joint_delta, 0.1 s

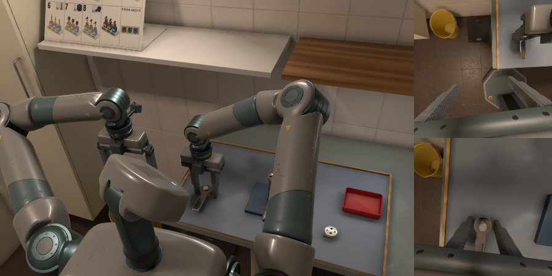R joints 119 4 -120 102 -64 59 -91, 524 51 25, 0 0 -100, -9 -100 0, 54. L joints 113 51 -82 133 -62 99 -95, 401 228 174, 0 0 -100, 0 -100 0, 128. Torso joints 566. Camera -311 -288 965, 73 28 -62, 29 -95 -8

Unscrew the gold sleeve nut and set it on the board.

R505499500500507501517520
